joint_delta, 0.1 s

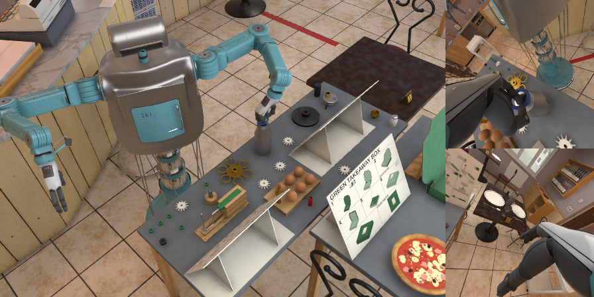R joints 124 82 -107 118 77 -69 39, 450 -378 332, 0 0 -100, 100 1 0, 96, tips 15 -12 123, 21 106 124, 4 106 125. L joints 97 125 -100 128 106 -79 -74, 173 462 195, -7 24 -97, -26 93 25, 0, tips 19 -35 107, 19 -54 108, 7 -44 66. Torso joints 400. Base. Camera 1462 31 1486, -67 11 -73, 24 97 -7

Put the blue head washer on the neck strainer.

R500500500500500500500500t500500500 L497490497495500501511501t501497499i500503498m500500500 B500500500
